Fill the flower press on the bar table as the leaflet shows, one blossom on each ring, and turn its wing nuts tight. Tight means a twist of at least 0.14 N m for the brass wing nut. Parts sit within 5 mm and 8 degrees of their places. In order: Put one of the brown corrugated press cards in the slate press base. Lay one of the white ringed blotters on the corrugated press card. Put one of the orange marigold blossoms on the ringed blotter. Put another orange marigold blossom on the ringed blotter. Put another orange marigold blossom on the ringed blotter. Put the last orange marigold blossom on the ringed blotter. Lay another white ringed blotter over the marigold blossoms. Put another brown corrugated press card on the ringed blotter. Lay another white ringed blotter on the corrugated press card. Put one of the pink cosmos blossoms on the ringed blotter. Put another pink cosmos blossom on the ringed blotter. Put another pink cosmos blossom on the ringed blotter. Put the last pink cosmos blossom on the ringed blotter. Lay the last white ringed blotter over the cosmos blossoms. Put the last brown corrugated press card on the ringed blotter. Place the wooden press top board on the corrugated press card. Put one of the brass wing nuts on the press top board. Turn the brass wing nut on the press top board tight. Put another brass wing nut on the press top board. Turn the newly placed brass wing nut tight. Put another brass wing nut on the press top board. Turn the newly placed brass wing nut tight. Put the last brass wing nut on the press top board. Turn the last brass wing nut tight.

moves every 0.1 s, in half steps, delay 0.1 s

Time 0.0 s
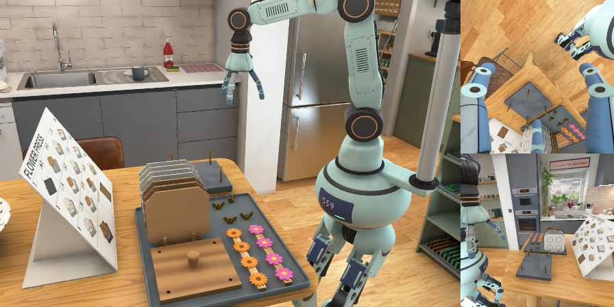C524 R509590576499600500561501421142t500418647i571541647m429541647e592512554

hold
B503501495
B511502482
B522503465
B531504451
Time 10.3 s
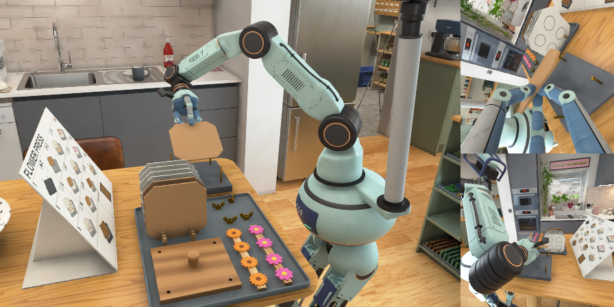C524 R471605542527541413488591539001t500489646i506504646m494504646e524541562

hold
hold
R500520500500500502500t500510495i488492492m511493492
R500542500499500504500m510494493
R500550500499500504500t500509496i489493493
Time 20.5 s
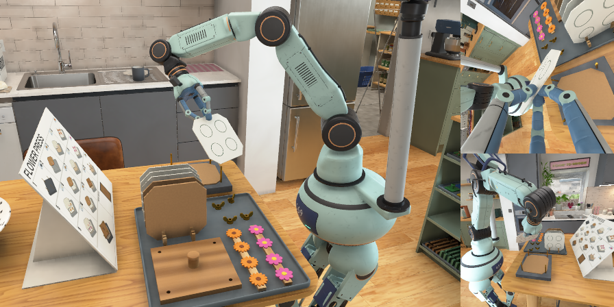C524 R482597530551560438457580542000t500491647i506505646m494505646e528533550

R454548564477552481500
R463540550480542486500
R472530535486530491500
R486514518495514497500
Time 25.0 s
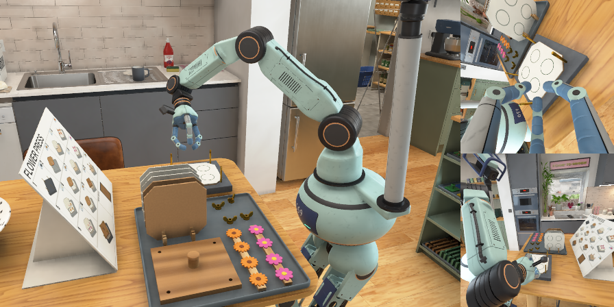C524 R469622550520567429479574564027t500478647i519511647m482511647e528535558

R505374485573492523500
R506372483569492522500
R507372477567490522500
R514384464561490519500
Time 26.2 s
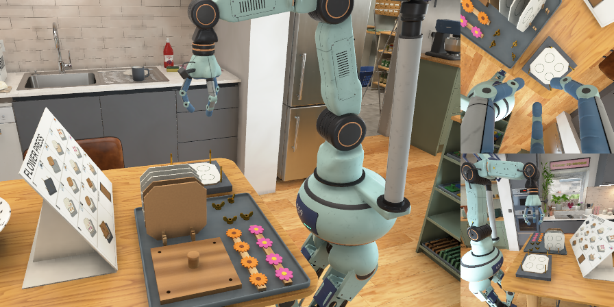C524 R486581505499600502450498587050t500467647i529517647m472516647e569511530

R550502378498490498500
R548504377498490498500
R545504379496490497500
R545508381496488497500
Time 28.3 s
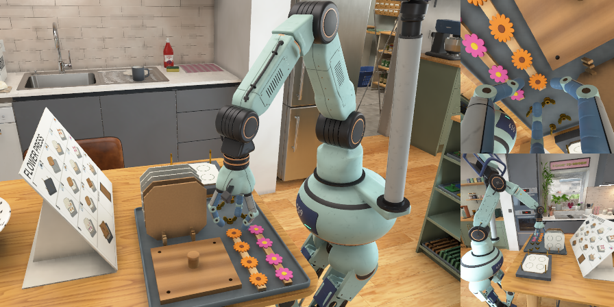C524 R507634451500600500427500568050t500467647i529517647m472516647e553522505

R504528503
R502526500
R500524500m499500500
R500522500t500506500i495497500m505497500
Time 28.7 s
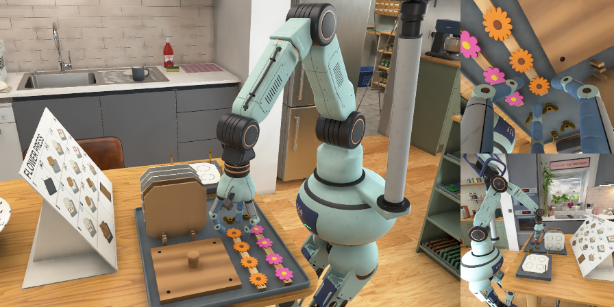C524 R507639452500600500427500568053t500465647i530517647m471517647e552524504

R502514500
R502506502t500506500
Rt500506500i495497500m505497500
R502500500t500506500i495497500m505497500
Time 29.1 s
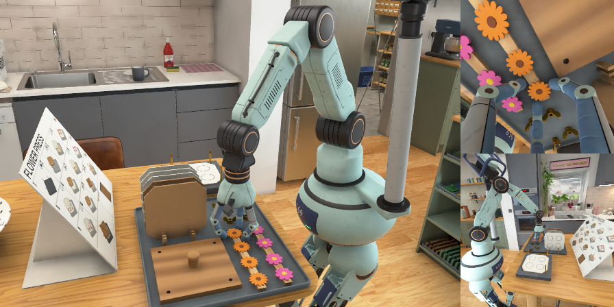C524 R507643452500600500427500568042t500471647i526515647m475515647e550525503

Rt500506500m505497500
Rt500501499i499499499m501499499
Rt500504498i495497497m506497497
Rt500507497i490494496m510494496
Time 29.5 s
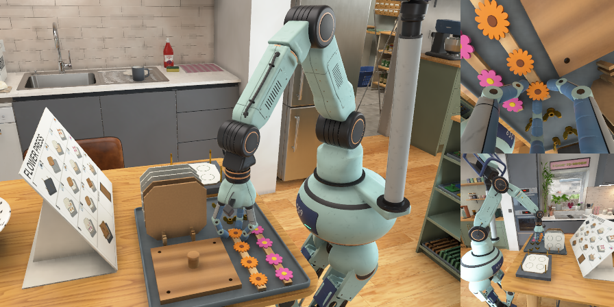C524 R508643452500600500427500568036t500475647i523514647m477513647e551524503

Rt500510496i488493495m512493495
hold
hold
R500480500
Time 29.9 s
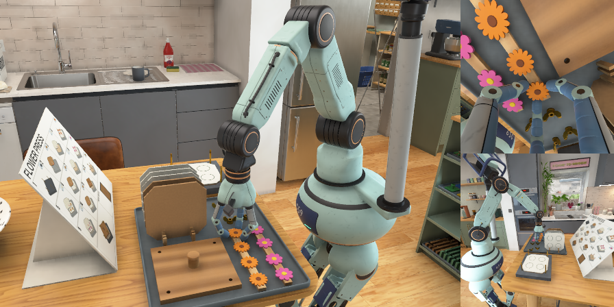C524 R508643452500600500427500568033t500476646i522513646m478512646e551524503

R500454500
R499428504
R499408506
R496388507
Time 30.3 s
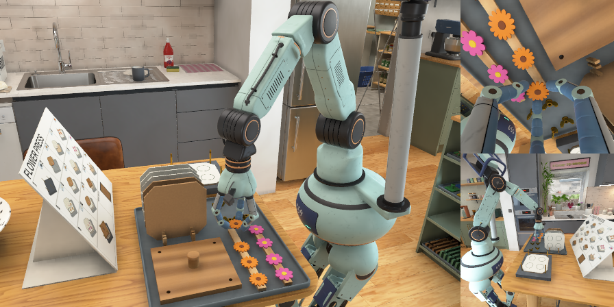C524 R507634452500600500427500568033t500476646i522513646m478512646e554521507

R494376509
R490376516
R483386531
R464426564
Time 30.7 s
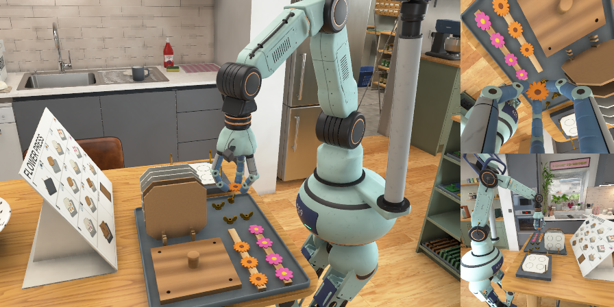C524 R506604456500600499427500568033t500476646i521513646m479512646e563515518

R448468595
R440494610
R438500614
R438500614
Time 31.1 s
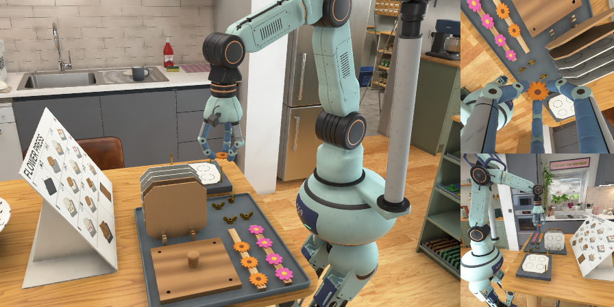C524 R496597473500600499427501568033t500476646i521513646m479512646e564513524

R438502614
R438502614
R437504616
R437504616
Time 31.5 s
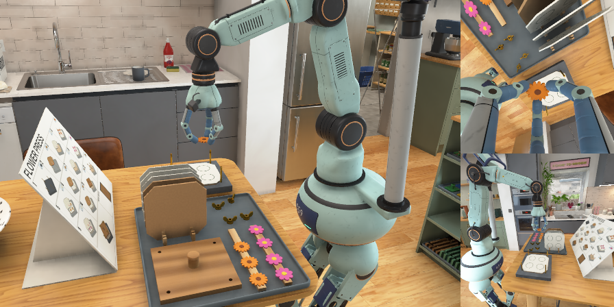C524 R482597501501600499427501568033t500476646i521513646m479512646e561514529

R437508616
R445534599
R454566584
R470588555
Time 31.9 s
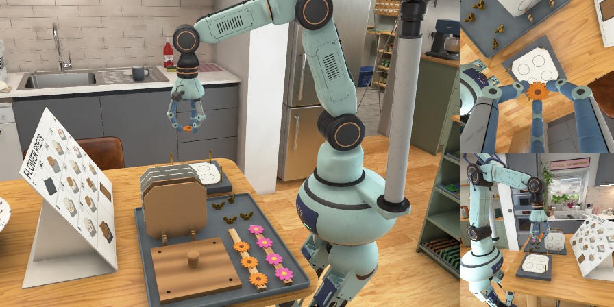C524 R471600523501600499427501568033t500476646i521513646m479512646e554516531

R483596531
R491580514
R496558509
R499532506500500502500
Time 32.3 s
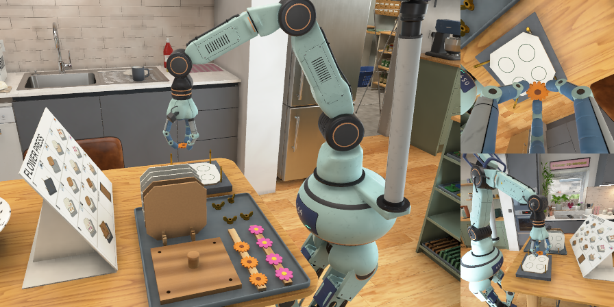C524 R466618531501600500427501568033t500476646i521513646m479512646e545520533

hold
hold
hold
hold
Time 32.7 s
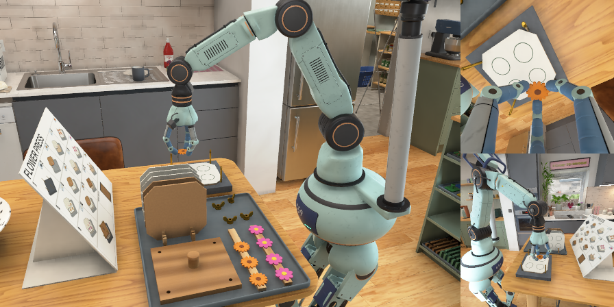C524 R466622532500600500427500568033t500476646i521513646m479512646e544521533

R500524500
R500548500
R500556500502500500500
R500548500
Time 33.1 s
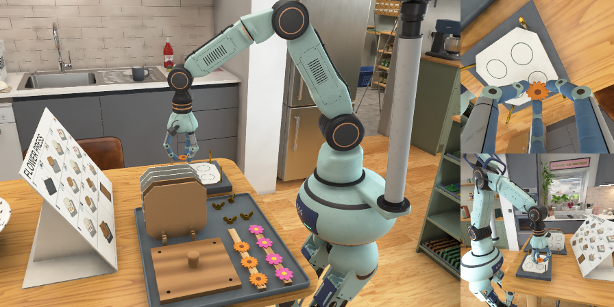C524 R466630532500600500427500568033t500476646i521513646m479512646e540523533

R500540498500500500500
R500526500t500506498i493495497m508495496
R500514500t500502499i497498499m503498499
R500506500t500499500i501501500m499500500
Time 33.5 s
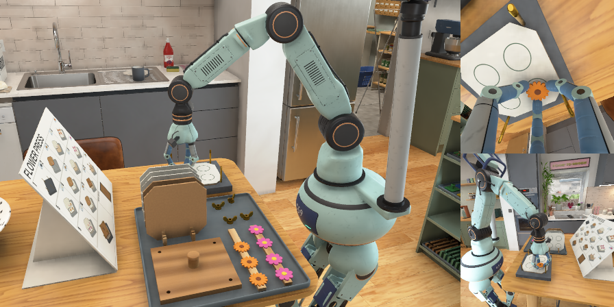C524 R466637532500600500427500568033t500476646i522513646m479513646e537525533

Rt500497500i503502500m497502500
Rt500495500i504503500m496503500
Rt500496500
Rt500497500i502501500m497501500
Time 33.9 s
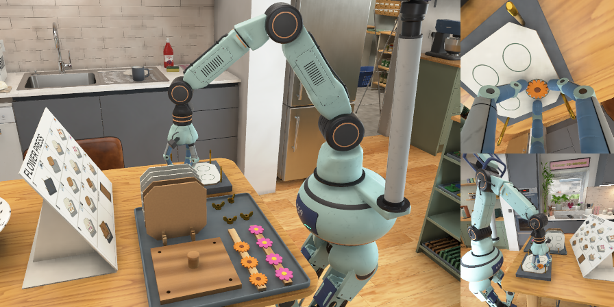C524 R466637532500600500427500568041t500472646i525515646m476515646e537525533

Rt500498500
Ri501500500
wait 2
R503480496500496500500t500496500i503502500m496502500
R506458489500490500500i503502500
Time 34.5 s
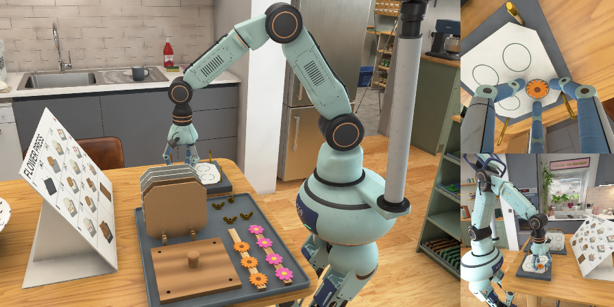C524 R466636532500600500426500567046t500469646i527516646m473515646e538524533

R519440475500484500500m497502500
R537438459500480500500
R564458438500476498500
R583486423500474498500
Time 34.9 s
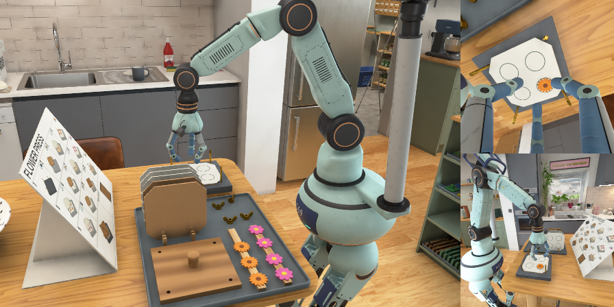C524 R474624522500600501417499555053t500465646i529517646m470517647e549518530

R591498417500474500500
R595500415498474498500
R595500415498474498500
R594500413498474498500
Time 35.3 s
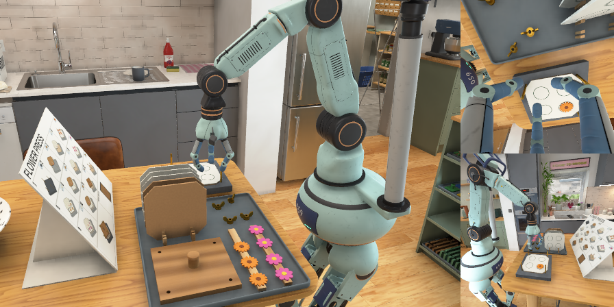C524 R494624504499600501407499538053t500465646i529517646m470517647e563513528

R592500413498474498500
R590502408498472498500
R576502399498468498500
R549502394498466498500
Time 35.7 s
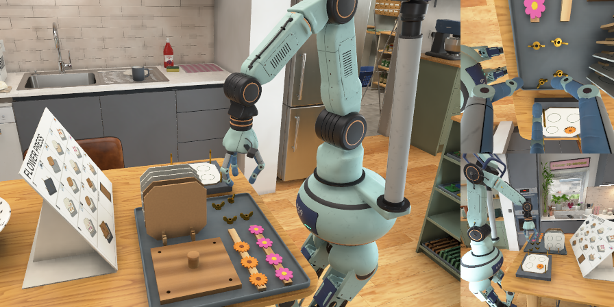C524 R513624484499600501401499517053t500465646i529517646m470517647e569512527

R500502392498466498500
R456504395498466498500
R447516393498466498500
R461530392498468500500
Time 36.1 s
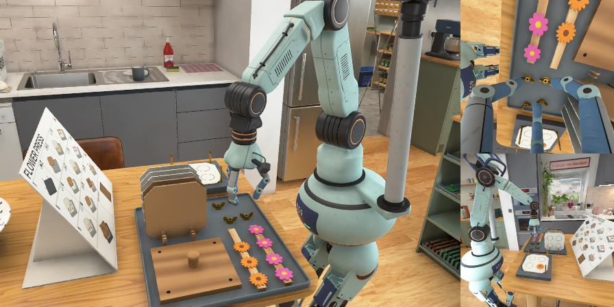C524 R509624463500600502400500494053t500465646i529517646m470517647e562515518

R490538398498472500500
R514538411498478500500
R522530433496484501500
R520522455496488501500
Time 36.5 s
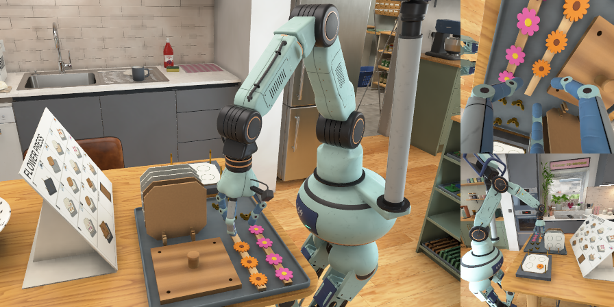C524 R509633441500600501404501474053t500465646i529517646m470517647e553525500

R511512478
R504504493
R500500498500500500500
R500500500
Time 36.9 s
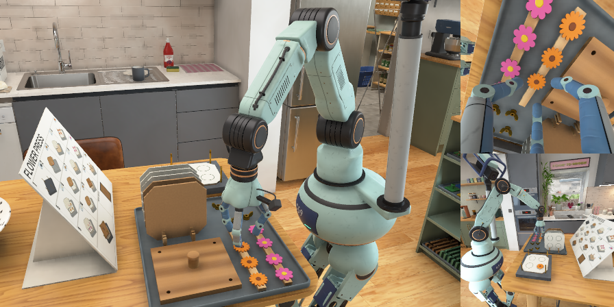C524 R511634438500600500404500471053t500465646i529517646m470517647e553526499

hold
hold
R498512502
R498524500
R498528500498500500500
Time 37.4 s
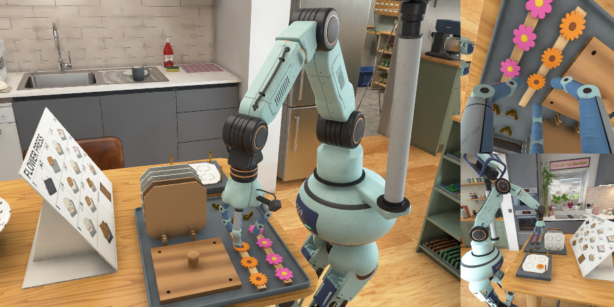C524 R510636438500600501404500471053t500465646i529517646m470517647e552527497

R498526500
R500524502
R500520500t500505500i496498500m504498500
R498514500
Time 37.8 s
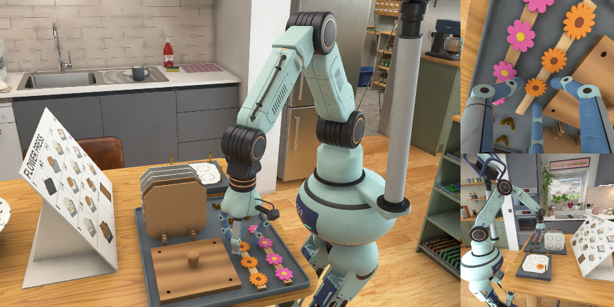C524 R510641438500600500404500471053t500465646i529517646m470517647e550528496

R498508500i496498500m504498500
R498502500t500505500i496497500m504497500
R498500500t500505500i496497500m504497500
R498500500m504497500
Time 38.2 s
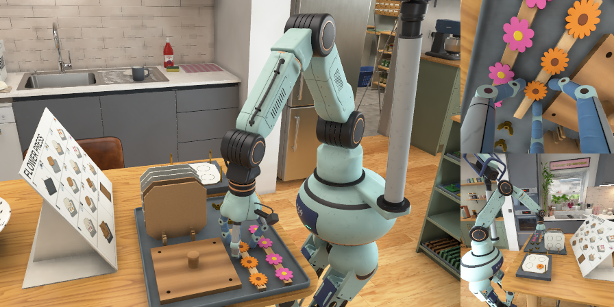C524 R510643438500600500404500471043t500471646i525515646m474515647e550529495

Rt500505500i496498500m504498500
Rt500505500i496498500m504498500
Rt500501499i499499499m502499499
Rt500503498i494497497m506496497
Rt500507496i490494495m510494495
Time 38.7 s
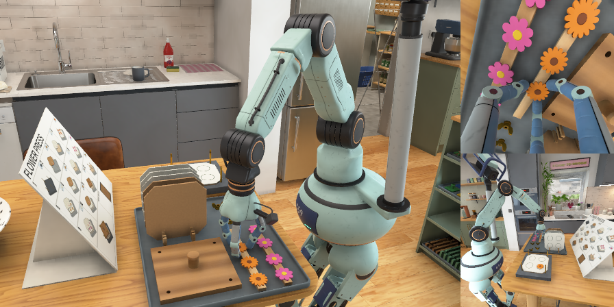C524 R509643438500600500404500471035t500475647i523513647m478513647e550529495

Rt500509497i489494496m511494495
hold
R500496500
R500478500i490494496
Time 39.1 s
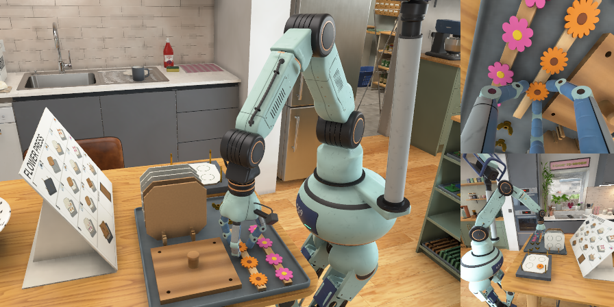C524 R509643438500600500404500471033t500476646i521513646m478512646e550529495

R500456500
R497428505
R494412517
R494414550
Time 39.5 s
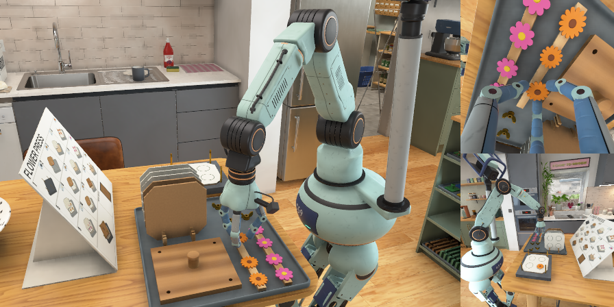C524 R509631439500600499404500471033t500476646i522513646m479512646e554524501

R495432585
R495462611
R495488625
R489500631
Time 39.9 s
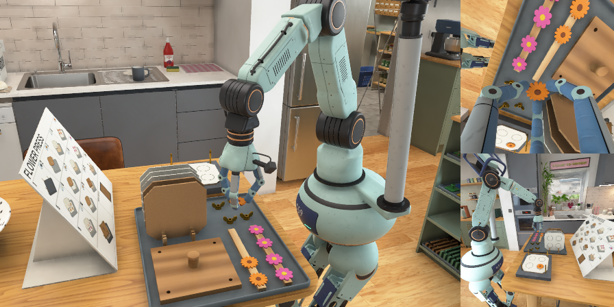C524 R508619455500600499404500471033t500476646i521513646m479512646e560517514

R484502629
R475502630
R467502628
R460500626
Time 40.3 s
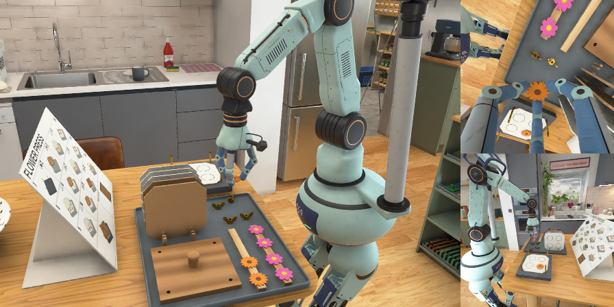C524 R504619487500600499404500471033t500476646i521513646m479512646e568512528

R450500622
R442502621
R437504616
R437506607
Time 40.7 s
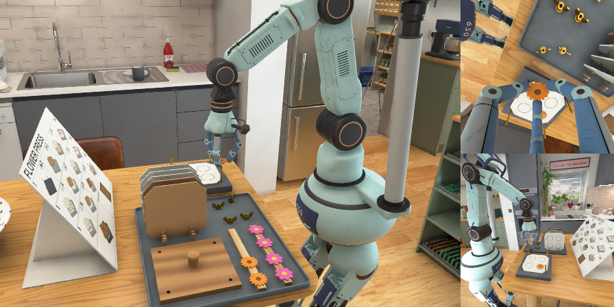C524 R495619511500600499404500471033t500476646i521513646m479512646e567512531

R441510600
R454518582
R471522563
R485516534
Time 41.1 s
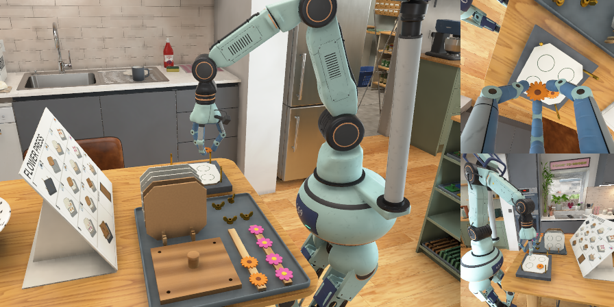C524 R482621534501600499404500471033t500476646i521513646m479512646e556515534

hold
hold
R500500500
hold
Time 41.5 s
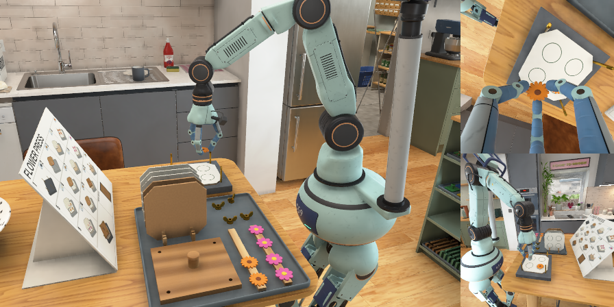C524 R481623536500600500404500471033t500476646i521513646m479512646e555515534

hold
hold
R500524502
R499546504
R499552504
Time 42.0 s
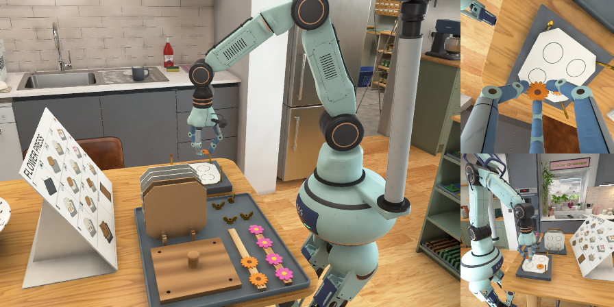C524 R481626537500600500404500471033t500476646i521513646m479512646e554516534

R500548502
R500538500
R500526498t500506498i492495497m507496497
R500514500t500502499i497498499m503498499
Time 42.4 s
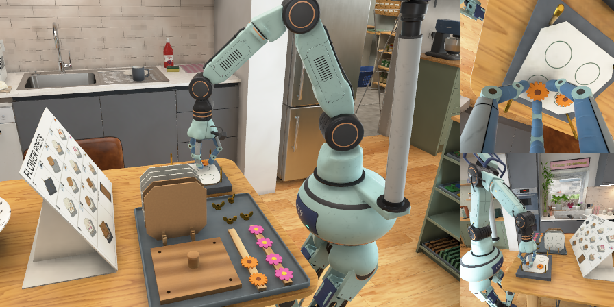C524 R481636537500600500404500471033t500476646i522513646m479512646e548519534

R500506500t500499500i501501500m499501500
Rt500497500i503502500m497502500
Rt500496500i504502500m496502500
Rt500496500
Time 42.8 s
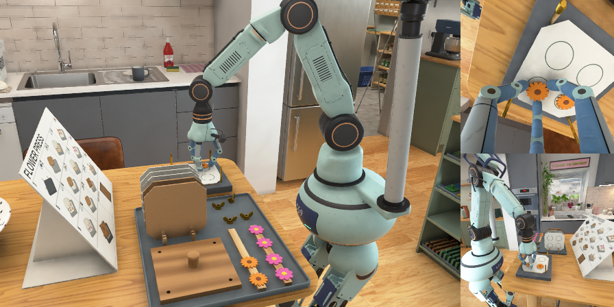C524 R481637537500600500404500471039t500473646i524514646m476514646e548519534

Rt500497500m498501500
Rt500498500
Ri501501500m499501500
Rt500499500
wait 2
R501480496t500496500i503502500m497502500
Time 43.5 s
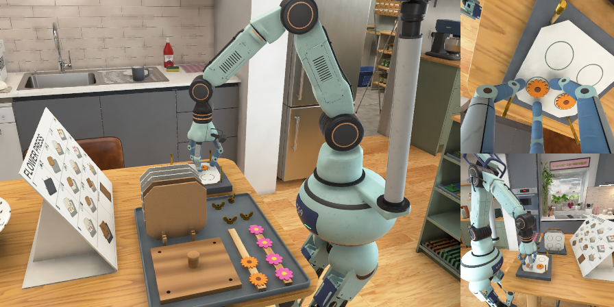C524 R481637537500600500404500471045t500470646i527516646m473515646e548519534

R504458489
R516442473
R530438455
R549460430i501500500
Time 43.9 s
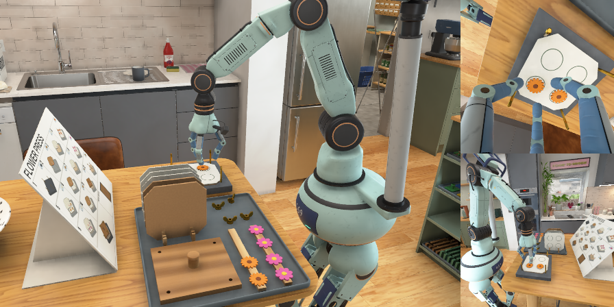C524 R483627533500600500404500471052t500466646i529517646m471517646e553516534

R564484407
R565498393
R560500390
R551500382
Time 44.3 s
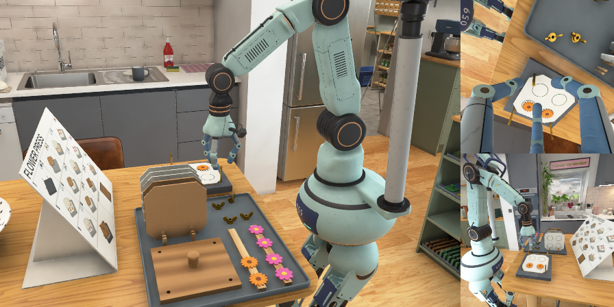C524 R496623512499600501404500471052t500466646i530517647m470517646e565512531

R541502382
R531502380
R526502375
R518500371
